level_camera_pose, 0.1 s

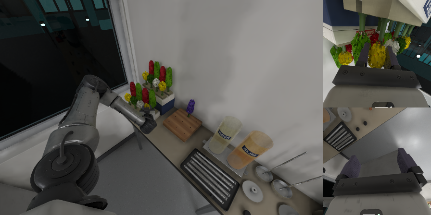R 439 296 -107, 0 100 0, 41 0 -91, 94. L -99 563 556, -14 19 97, -99 1 -15, 37. Base. Head 66 45. Camera 696, 0 71 71, 100 0 0
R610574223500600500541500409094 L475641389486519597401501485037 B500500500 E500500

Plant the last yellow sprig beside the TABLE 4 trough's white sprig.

L475644388486521597401500485028
